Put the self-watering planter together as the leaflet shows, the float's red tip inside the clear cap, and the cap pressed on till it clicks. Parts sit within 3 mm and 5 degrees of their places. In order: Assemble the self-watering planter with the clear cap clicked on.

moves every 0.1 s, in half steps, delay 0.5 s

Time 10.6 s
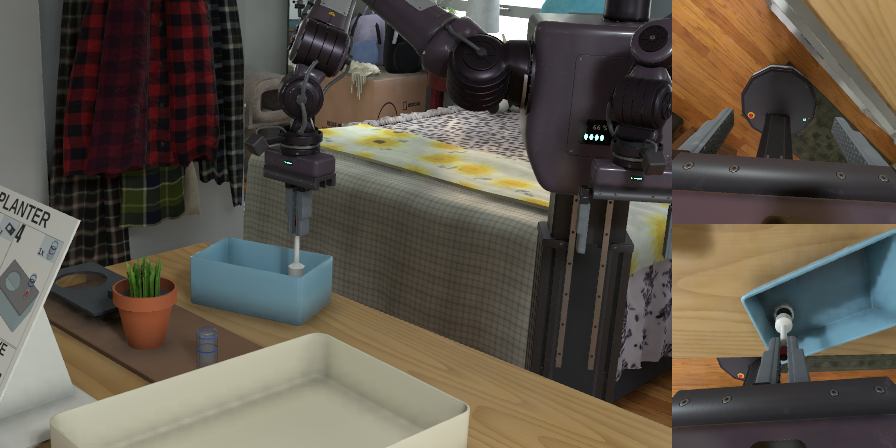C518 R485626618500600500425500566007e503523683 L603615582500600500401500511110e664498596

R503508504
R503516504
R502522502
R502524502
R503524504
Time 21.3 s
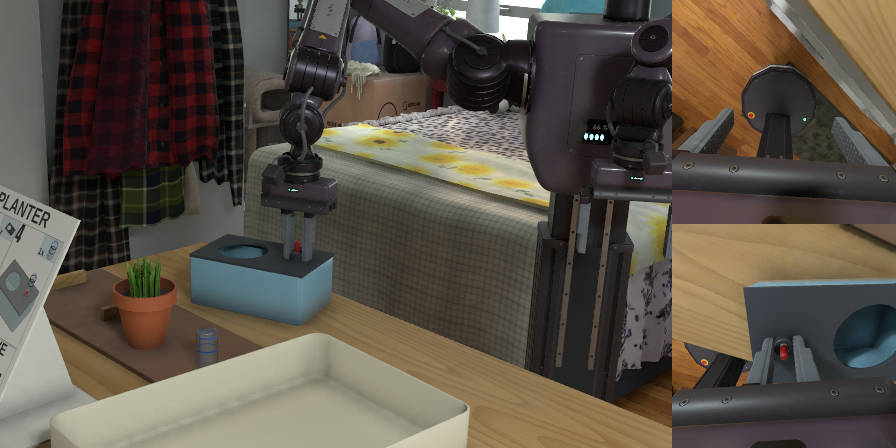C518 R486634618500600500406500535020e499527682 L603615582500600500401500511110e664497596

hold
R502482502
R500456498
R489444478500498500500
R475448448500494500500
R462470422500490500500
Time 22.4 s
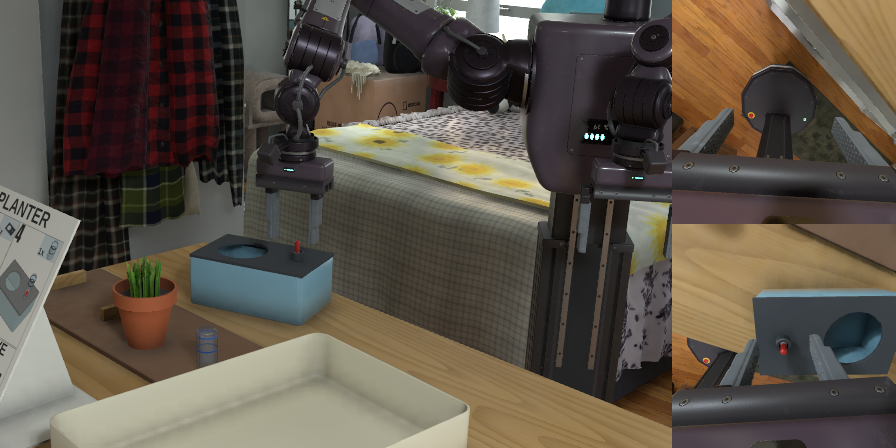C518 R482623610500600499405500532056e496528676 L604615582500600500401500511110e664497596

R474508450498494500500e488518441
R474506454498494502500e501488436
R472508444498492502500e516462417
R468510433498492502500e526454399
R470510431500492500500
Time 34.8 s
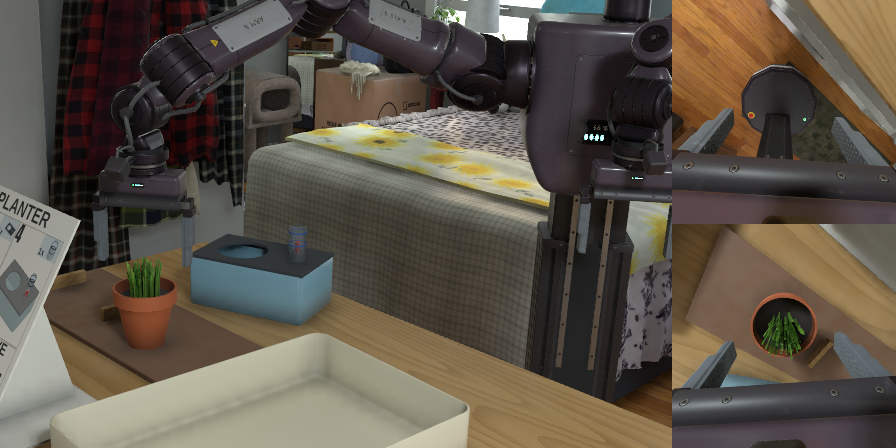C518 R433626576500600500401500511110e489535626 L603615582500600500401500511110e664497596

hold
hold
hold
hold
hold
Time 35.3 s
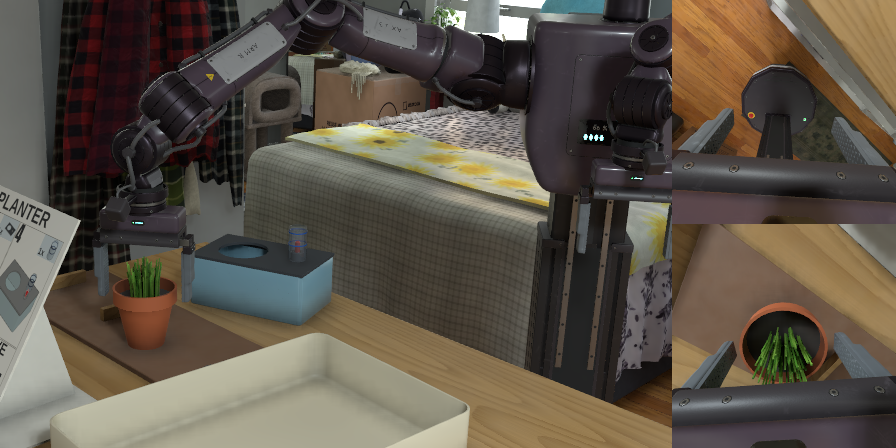C518 R433635576500600500401500511110e488539626 L603615582500600500401500511110e664497596

hold
R505496503500500500460
R505496503500500500460
R503496504500500500460
hold
R502498502500500500460
R502498502500500500460
R502498502498500500490
R503498504498500500490
R505486503500500500490
R505462503
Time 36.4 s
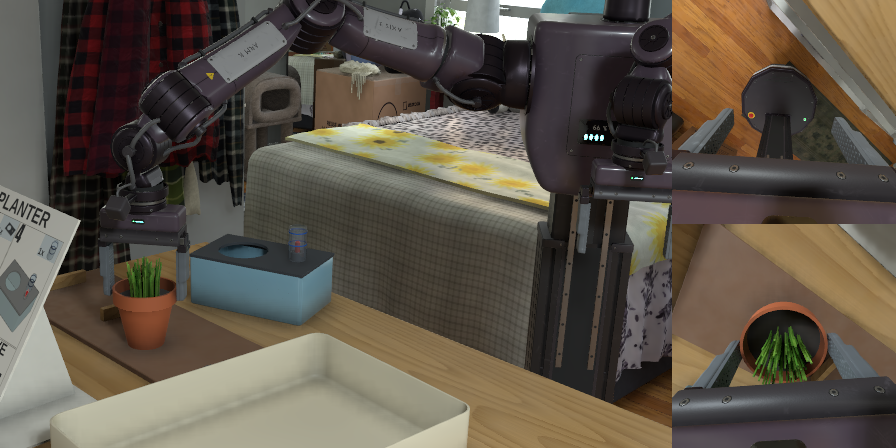C518 R433635576500600500401500511089e488539626 L603615582500600500401500511110e664497596

R505432503
R508410509
R518410527
R533430550500496500500
R545454568500492500500e508460578
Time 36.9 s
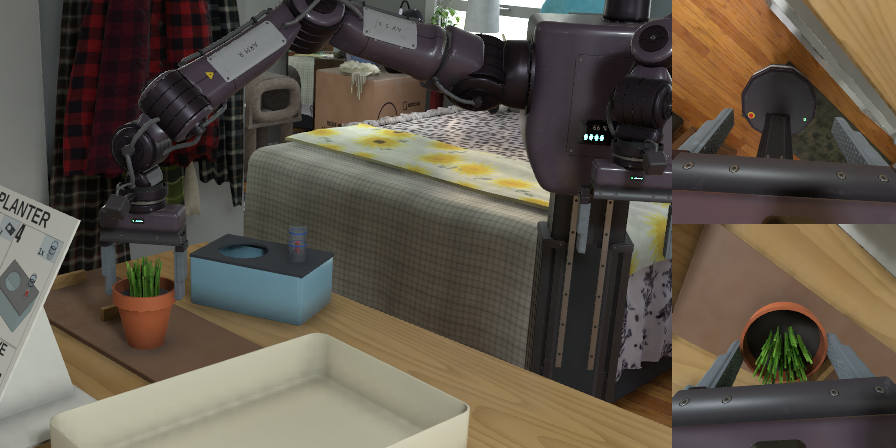C518 R433633576500600500401500511089e488538626 L603615582500600500401500511110e664497596

R548478576500492500500e516456580
R551492579502492500500e520464580
R554496583502492500500e523476581
R556496585500492500500e527480584
R559498588500492500500e532486585
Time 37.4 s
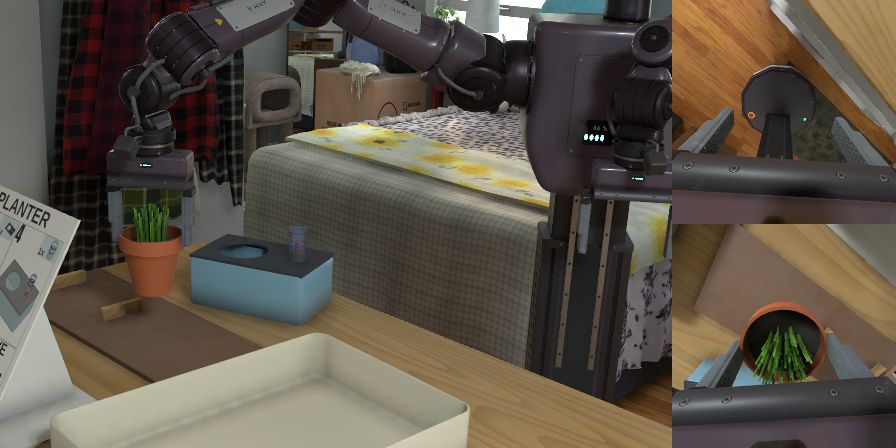C518 R437614583500600499400500509089e490526640 L603615582500600500401500511110e664497596

R557498588502492500500e537486580
R554496587502492500500
R551496579500492498500
R541496561500492498500e533500552
R529496541e518512539
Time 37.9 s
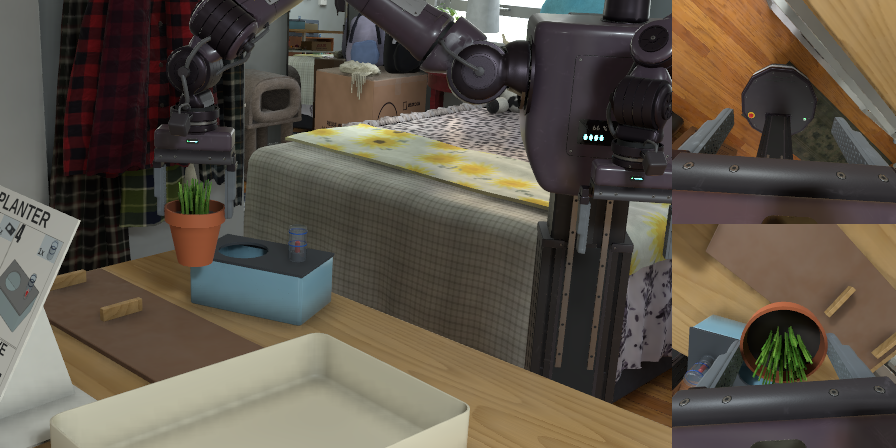C518 R451612606500600499400500501089e498519666 L603615582500600500401500511110e664497596

R515498522e506510519
hold
hold
hold
hold
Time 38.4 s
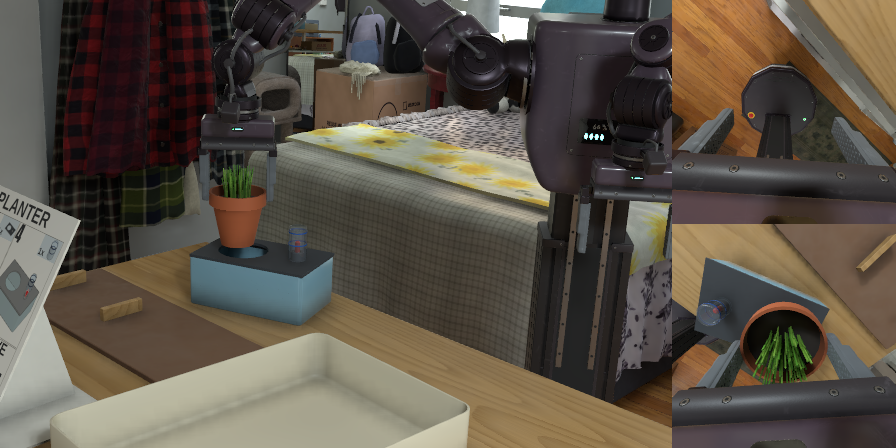C518 R463612626500600499400500494089e508518684 L604615582500600500401500511110e664498596

R502500502
R502522502
R500548500
R502564500
R502566502
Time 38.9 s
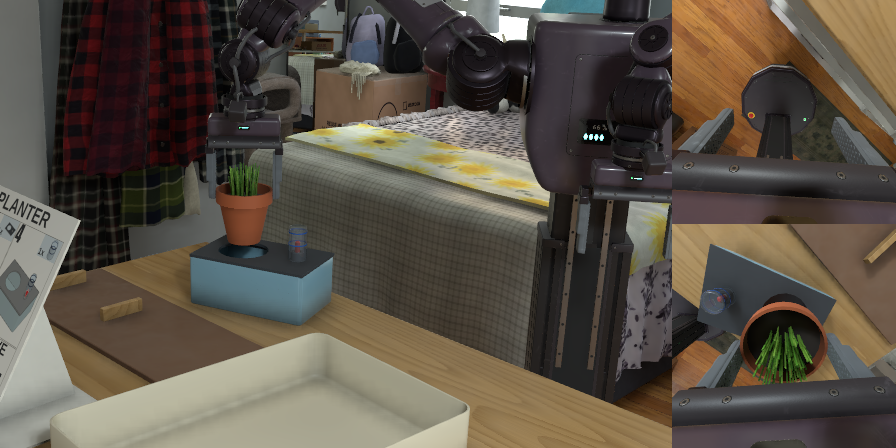C518 R464612628501600500400501494089e508518684 L603615582500600500401500511110e664497596

R502552502
R502534502
R503524504
R503518504
R502510502
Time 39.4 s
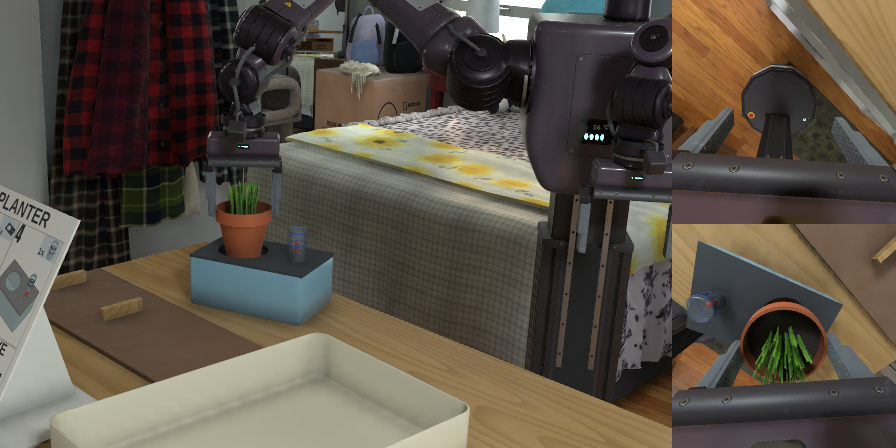C518 R463623627501600500400501494089e503523683 L603615582500600500401500511110e664497596

hold
hold
hold
hold
R502500502500500500517
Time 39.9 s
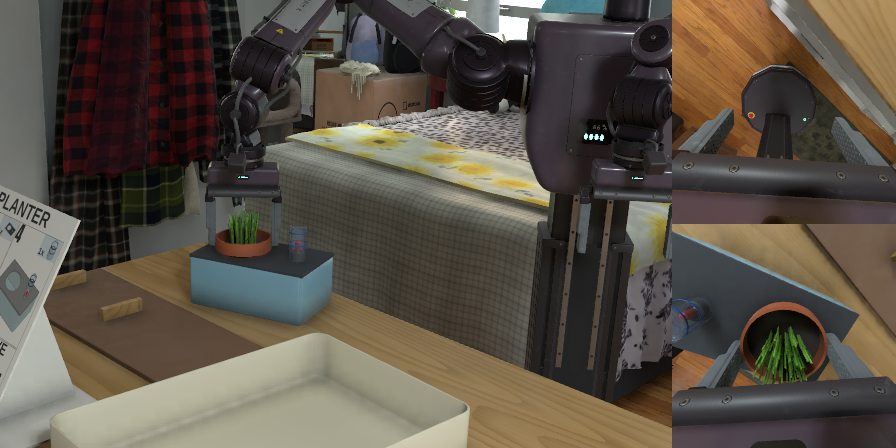C518 R463633627500600500400500494089e500525682 L603615582500600500401500511110e664497596

hold
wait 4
R503484504
R503462504
R504436501
R505416503
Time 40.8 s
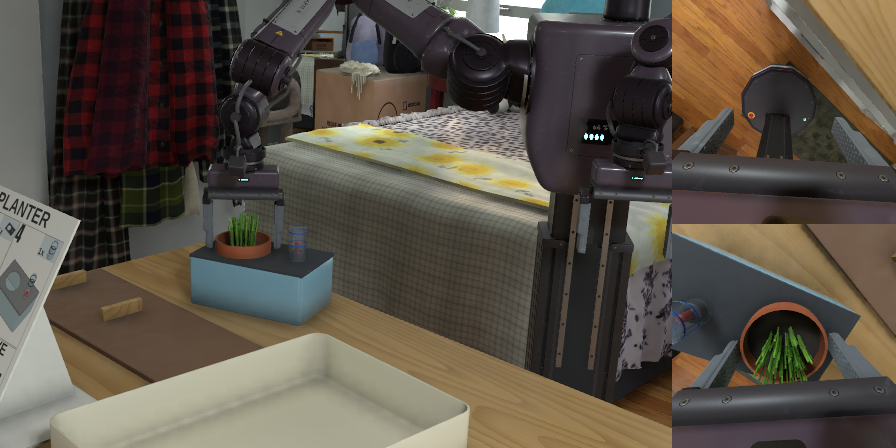C518 R463633627500600500400500494106e500526681 L603615582500600500401500511110e664497596

R508408511
R519410523
R524424530
R525446532
R519470523
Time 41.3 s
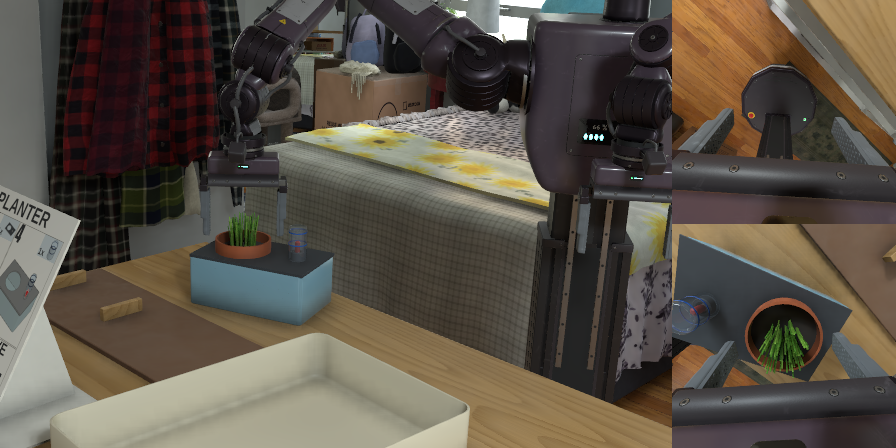C518 R464620628500600500400500494106e505521684 L603615582500600500401500511110e664497596

hold
R503498504
hold
hold
hold
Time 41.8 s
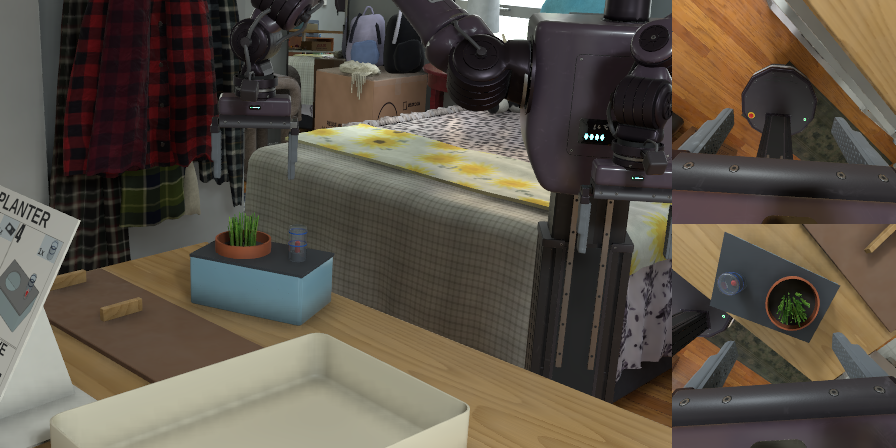C518 R468603634500600500400500494106e516514690 L604615582500600500401500511110e664497596

hold
hold
hold
hold
hold
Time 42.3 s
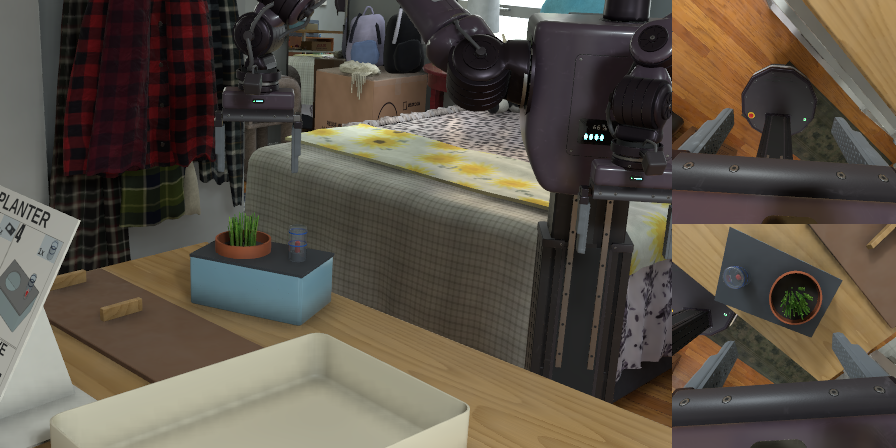C518 R469603634500600500400500494106e517514690 L603615582500600500401500511110e664497596

hold
hold
hold
hold
hold
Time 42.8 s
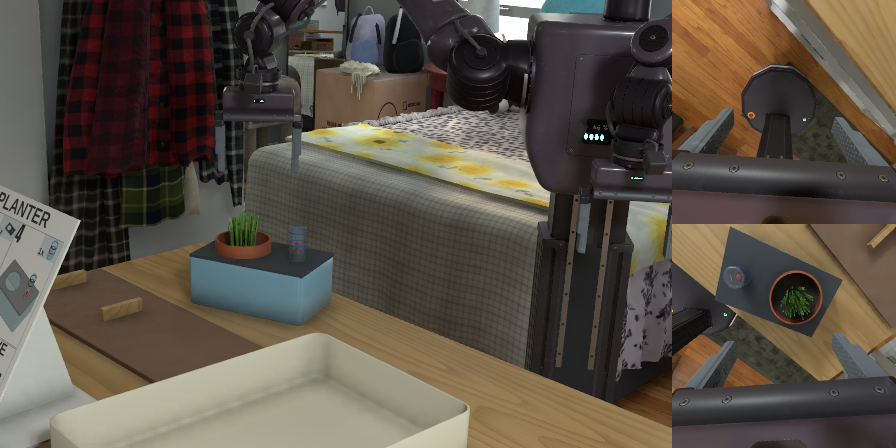C518 R469603634500600500400500494106e517514690 L603615582500600500401500511110e664497596

hold
hold
hold
hold
hold
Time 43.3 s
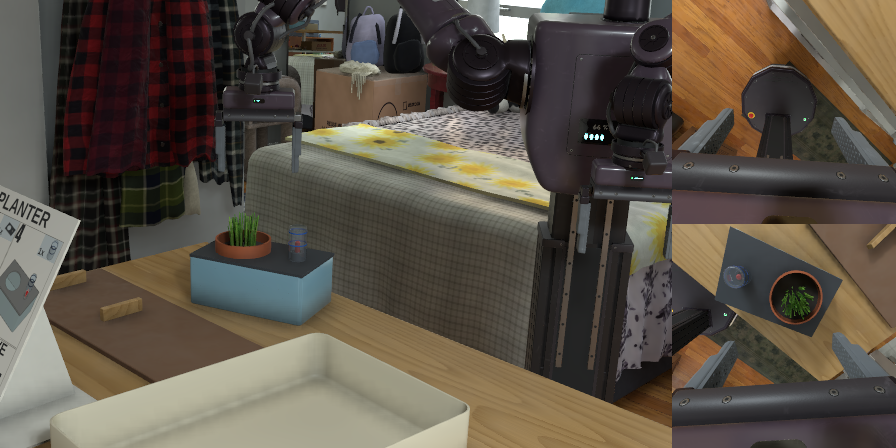C518 R469603634500600500400500494106e517514690 L603615582500600500401500511110e664497596

done
